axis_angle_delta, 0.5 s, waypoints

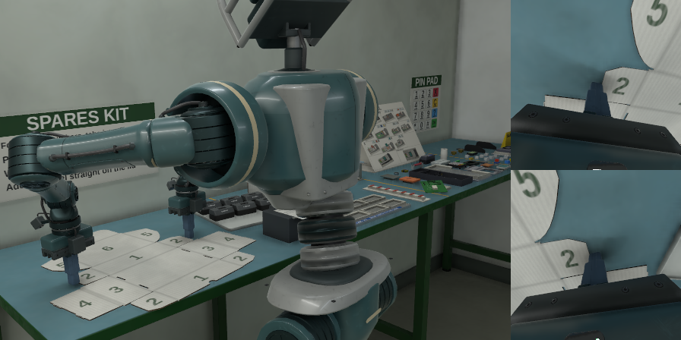R 526 -192 812, 0 -1 -100, 0 -100 1, 0. L 522 202 817, 0 -5 -100, 1 -100 5, 0. Base. Camera -562 891 1346, 60 -77 -22, -79 -61 -2

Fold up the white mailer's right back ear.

right position: 0.0 0.2 -0.2; rotation: 0.98 0.12 0.14 0.3
left position: 0.0 -0.7 1.7; rotation: -1.00 -0.01 0.00 17.0
base: 0.0 0.0 0.0
